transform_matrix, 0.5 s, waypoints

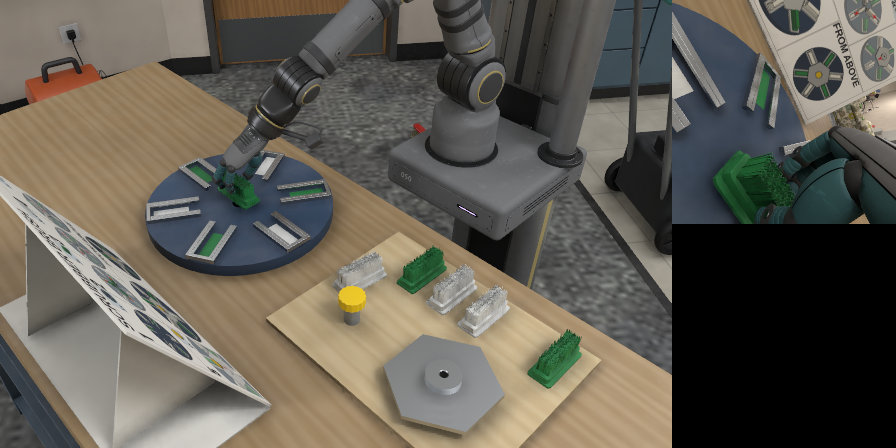R 523 -143 55, 0 -33 -94, 100 -3 1, 17, tips 13 22 104, 18 51 106, 2 52 105. Base. Camera 1036 654 726, -53 -56 -63, -73 69 0
matrix: 0.028 1.000 0.001 0.523 0.943 -0.026 -0.333 -0.143 -0.333 0.010 -0.943 0.055; gripper: 0.017; thumb: 0.013 0.022 0.104; index: 0.018 0.051 0.106; middle: 0.002 0.052 0.105
base: 0.000 0.000 0.000

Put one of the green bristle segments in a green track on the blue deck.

matrix: 0.069 0.998 0.016 0.529 0.943 -0.060 -0.328 -0.157 -0.326 0.037 -0.945 0.048; gripper: 0.002; thumb: 0.019 0.061 0.085; index: 0.016 0.023 0.091; middle: 0.004 0.040 0.100
